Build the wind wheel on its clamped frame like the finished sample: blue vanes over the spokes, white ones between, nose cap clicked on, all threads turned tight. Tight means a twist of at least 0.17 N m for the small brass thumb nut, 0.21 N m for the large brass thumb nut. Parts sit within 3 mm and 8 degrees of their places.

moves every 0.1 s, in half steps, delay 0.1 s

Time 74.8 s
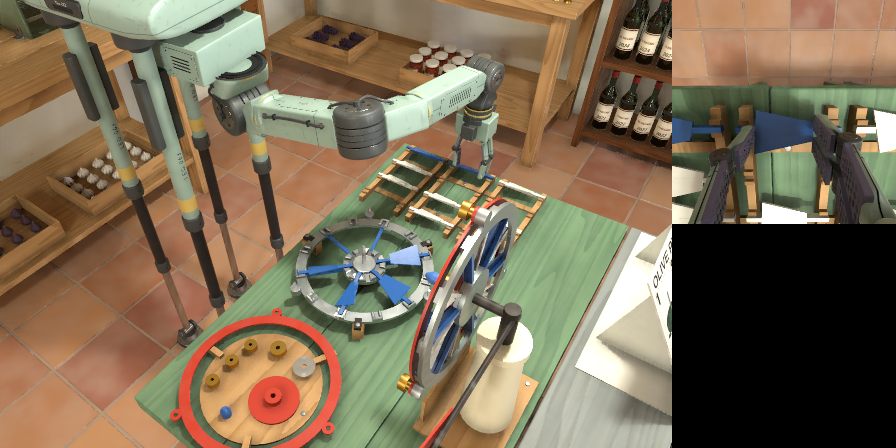C544 R575715526500600500579500439061e506646469

R481452485
R463432472500502500500
R436424452500506500500
R413432435500508500500
R399456425501510502500
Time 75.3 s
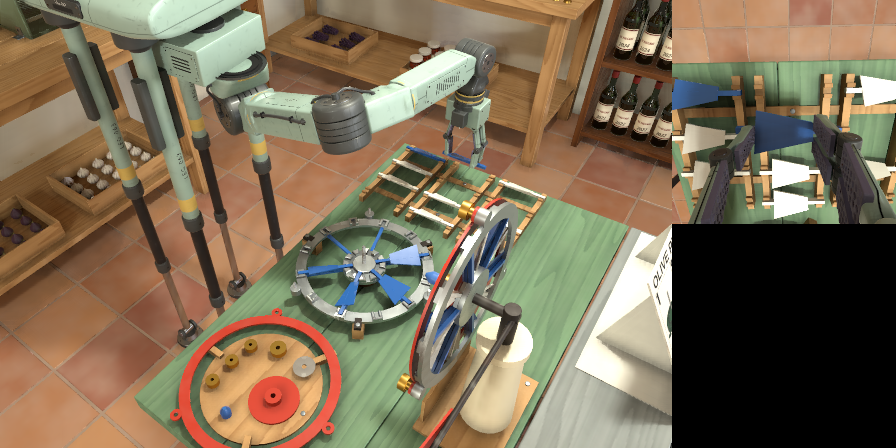C544 R563699517501600500577499437061e492637460

R395478422499510503500
R395494422500510504500
R395500422499508503500
R394502420501508502500
R395502422501510502500
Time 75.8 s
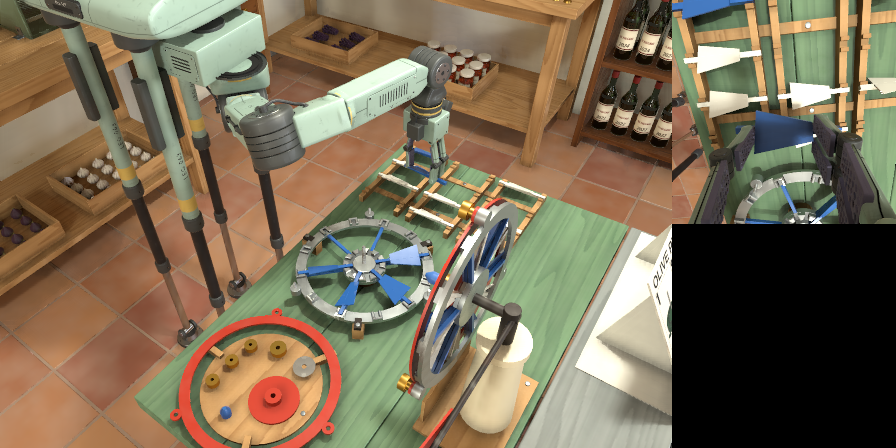C544 R536696497501600500572499431061e461635446

R395500422501510502500
R394502420499510503500
R394502420499510503500
R394506420499510503500
R395514422501508502500
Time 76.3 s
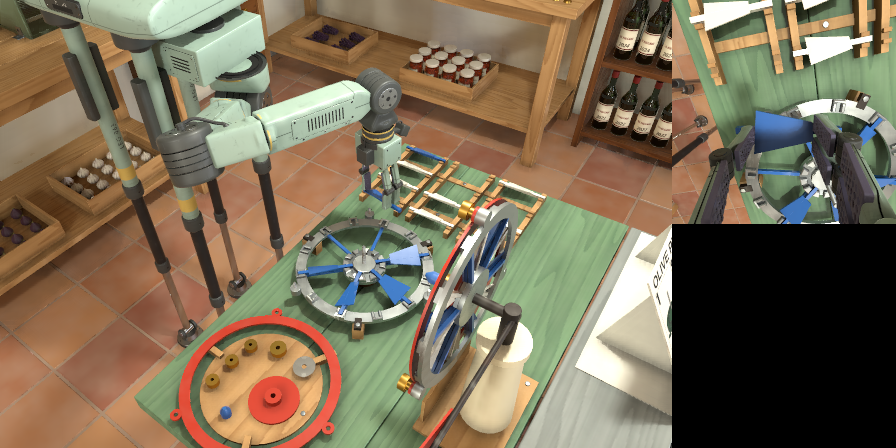C544 R509696477501600500565499424061e425639444

R402526427501508502500
R421536440501506502500
R446538458499506503500
R473530478
R488518490
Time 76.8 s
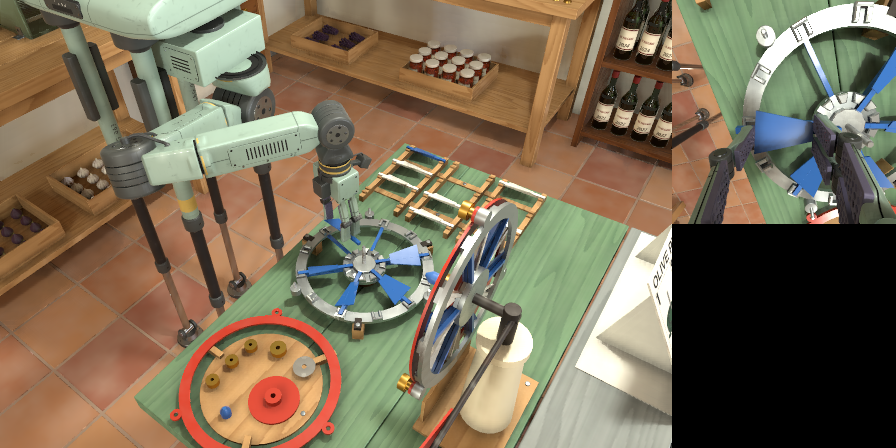C544 R492704464500600500561500421061e403648449

hold
hold
hold
R500510500
R500520500
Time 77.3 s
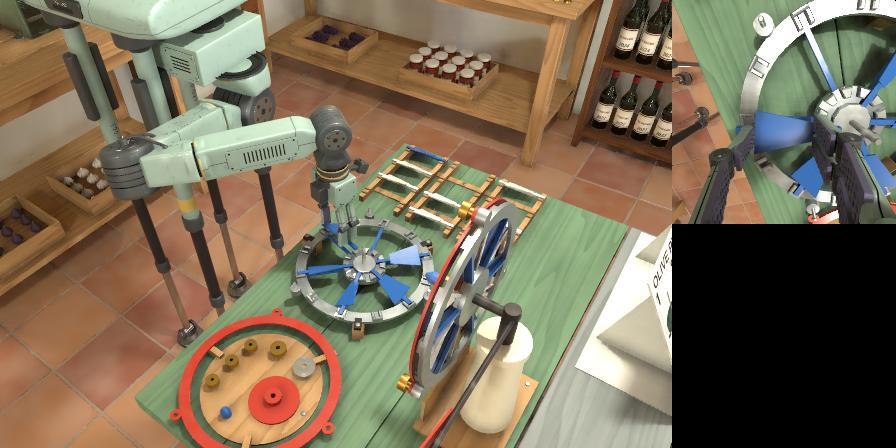C544 R492705464500600500561500421061e403648449

R500524500
R500522500
R500518500
R500514500
R500510500
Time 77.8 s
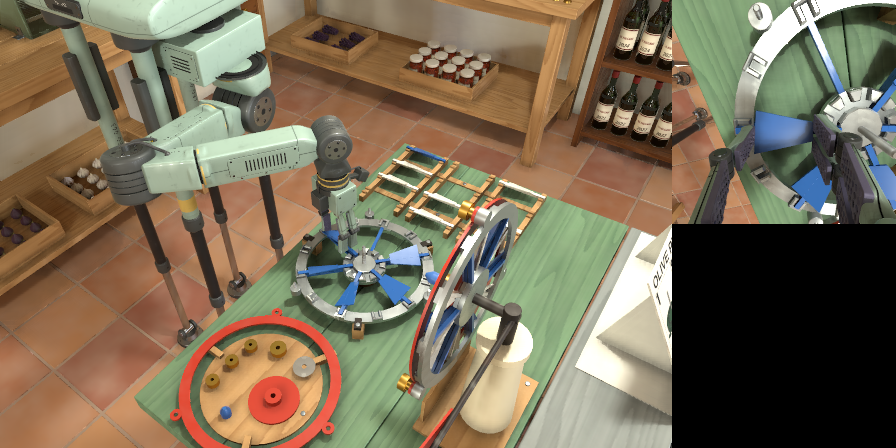C544 R492710464500600500561500421061e403651448

R500508500
R500506500
R500504500500500500510
R500502500500500500508
hold
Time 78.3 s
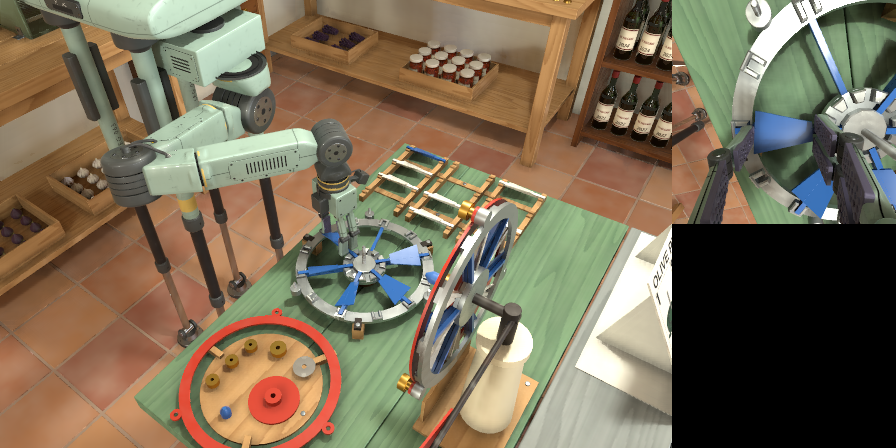C544 R492712464500600500561500421069e403651448

hold
hold
hold
R501490502
R504476507
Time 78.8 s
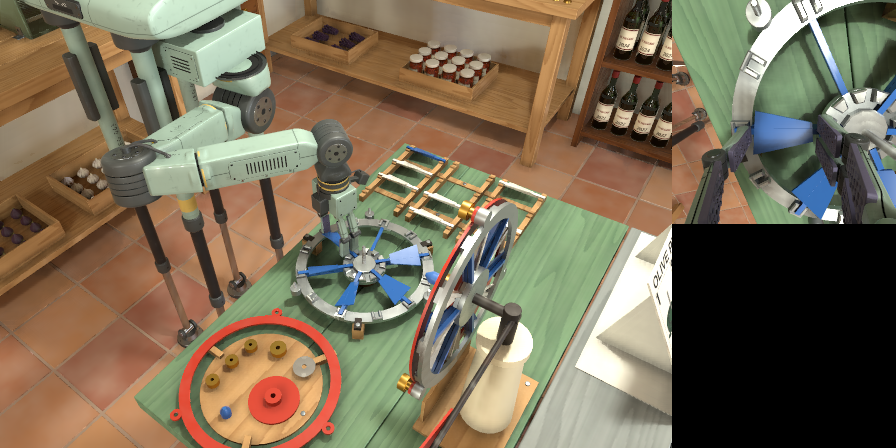C544 R492711464500600500561500421069e403651448

R517450523499498498500
R531428542500496500500
R549418571500492500500
R567418596500490500503
R574440610500490500503
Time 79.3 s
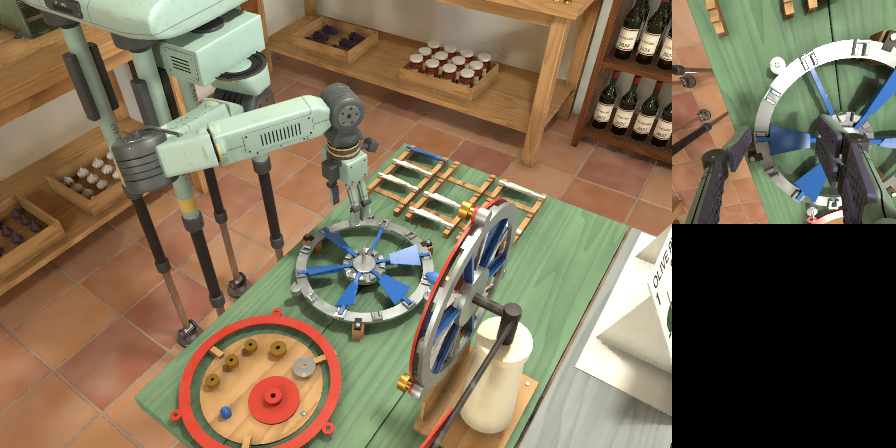C544 R501694478501600499565499424071e417640446

R579464614501490502500e642456490
R579486614503490501500e653492489
R579496614502490499500e655496501
R579502614502490499500e660512510
R576502613502488499500e655510526
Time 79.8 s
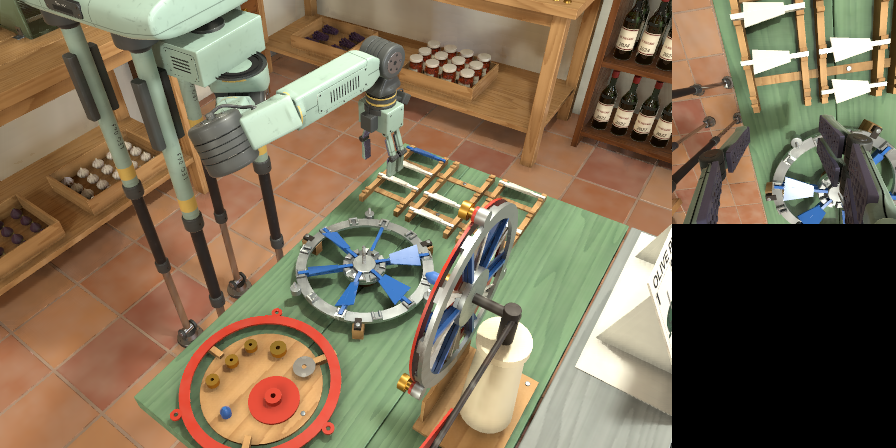C544 R519689504500600499571500429072e447634445

R579506614502488499500e648500544
R578512613501490497500e637496558
R578532613501490497500e641532561
R576558609501490497500e632548566
R567576596502492499500
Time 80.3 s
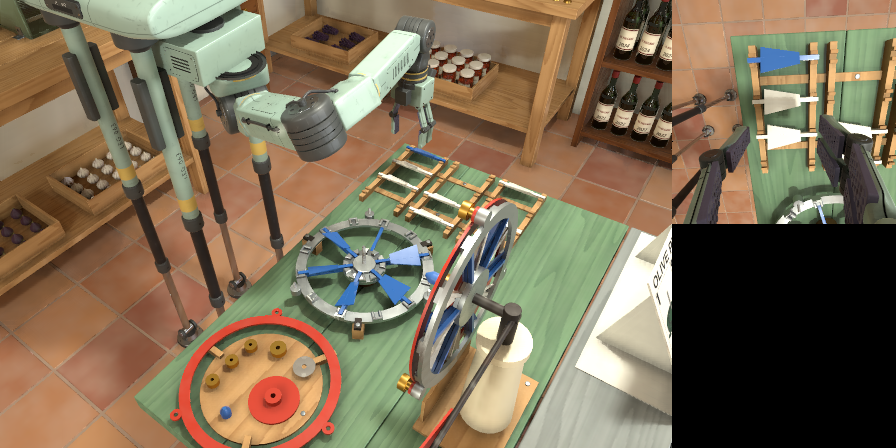C544 R539693532499600500577500436072e485636456

R552578577501494497500
R531556545501496497500
R516536521
R506514503
hold
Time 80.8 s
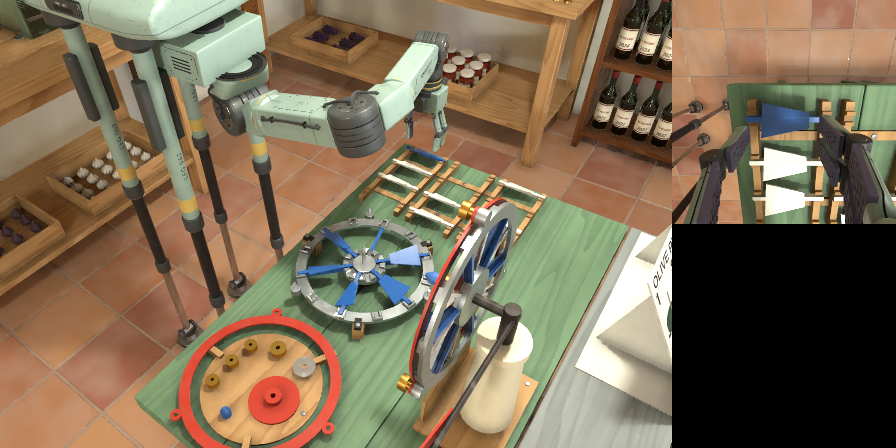C544 R548708546500600500580500439072e504644468

hold
R502512499
R502522499
R502530499
R500528500
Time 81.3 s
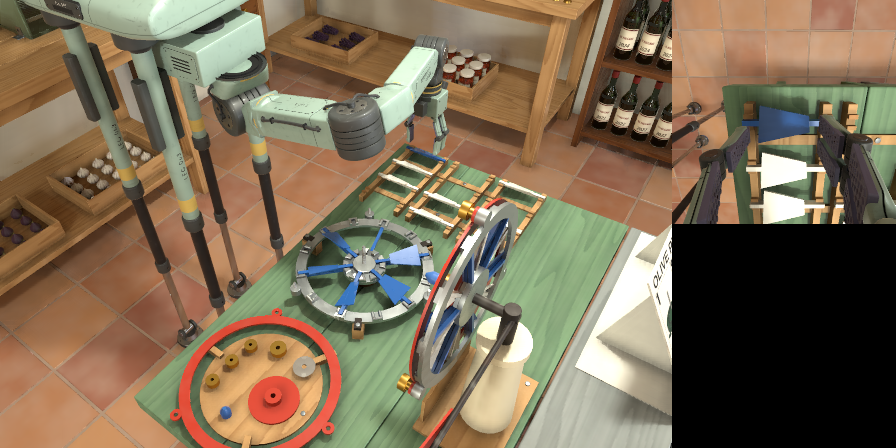C544 R549711546500600500580500439072e504646467

R500524500
R500518500
R500512500
R500506500500500500482
hold
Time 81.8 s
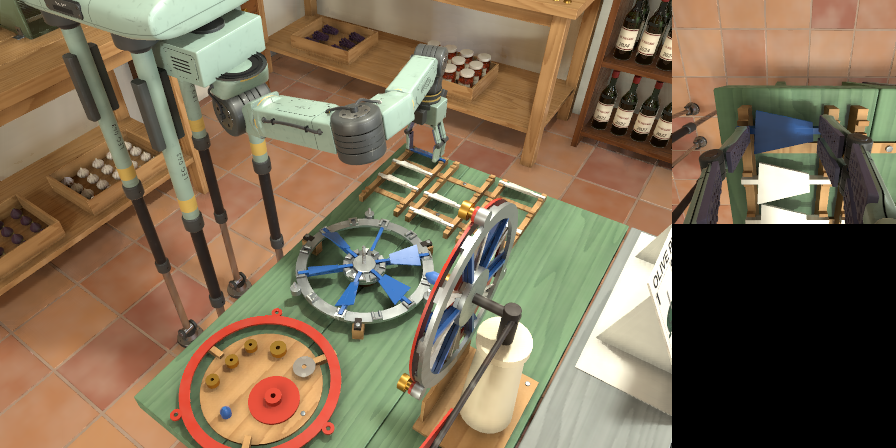C544 R549716546500600500580500440072e505648467

hold
hold
hold
hold
R500502500500500500492
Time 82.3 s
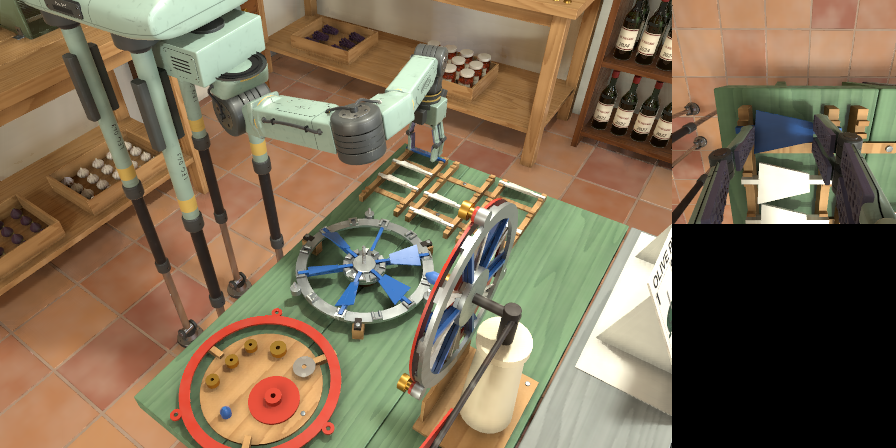C544 R549715546500600500580500440061e505648467

R500498500
R500492500
R500484500
R500476496500502500500
R491456480500510500500
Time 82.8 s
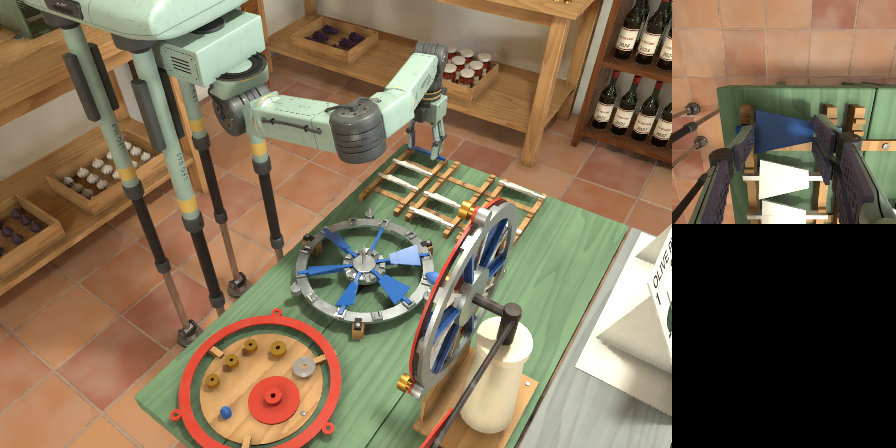C544 R549713546500600500579500439061e504646467

R481436460500518500500
R468426431500532500500
R458432409500544500500
R453452391500552500500
R451476386501554502500
